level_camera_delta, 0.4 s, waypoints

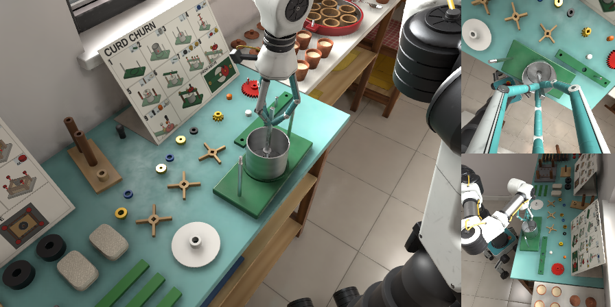R 89 568 583, -1 100 0, 60 1 80, 2, tips 0 -2 199, 8 4 199, -10 6 199. Base. Camera 1556, 0 76 65, 100 0 0

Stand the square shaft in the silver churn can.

R499511502500500500498t500502499i488498496m512497495 B500500500
